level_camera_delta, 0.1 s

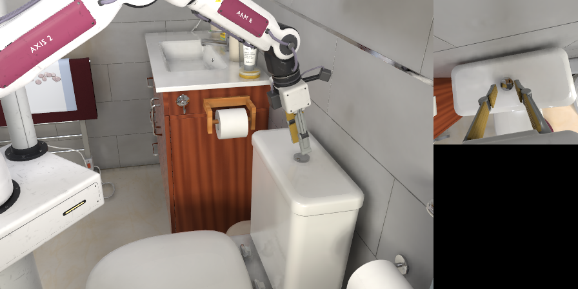R 213 488 932, 28 95 13, 25 6 -97, 46. Camera 1338, 0 47 88, 100 0 0

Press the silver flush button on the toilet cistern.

R470449486500500500540
